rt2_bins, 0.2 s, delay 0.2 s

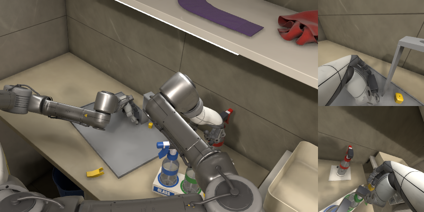R 657 -192 272, 0 0 -100, 87 -50 0, 34, tips 15 26 134, 26 76 136, 6 76 136, -11 43 71. L 739 227 29, 48 -33 -81, -54 -84 2, 42, tips 12 -11 134, 16 -91 136, 7 -47 80, -11 -43 71. Base. Camera 29 -606 976, 55 55 -63, 75 -65 10

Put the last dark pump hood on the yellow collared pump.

0 128 128 128 128 128 128 172 128 128 128 128 128 128 128 128 128 128 128 128 128 128 128 128 128 128 170 128 126 128 128 130 128 128 128 128 128 128 128 128 128 128
